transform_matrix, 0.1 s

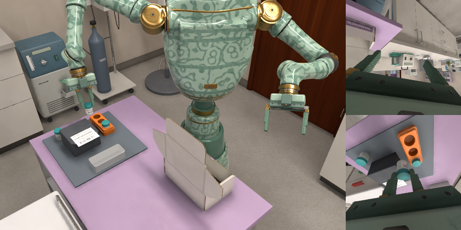R 241 -530 138, 37 16 -91, -43 90 -2, 31. L 534 184 204, 75 -24 -62, 45 87 21, 110. Base. Camera 1311 -248 911, -78 5 -62, 7 100 -1
right matrix: -0.825 -0.426 0.372 0.241 -0.397 0.904 0.156 -0.530 -0.403 -0.019 -0.915 0.138; gripper: 0.031
left matrix: -0.489 0.451 0.747 0.534 0.436 0.868 -0.239 0.184 -0.756 0.209 -0.621 0.204; gripper: 0.110
base: 0.000 0.000 0.000

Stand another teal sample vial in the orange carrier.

right matrix: -0.762 -0.547 0.347 0.232 -0.503 0.837 0.215 -0.497 -0.408 -0.011 -0.913 0.123; gripper: 0.025
left matrix: -0.489 0.451 0.747 0.534 0.436 0.868 -0.239 0.184 -0.756 0.209 -0.620 0.204
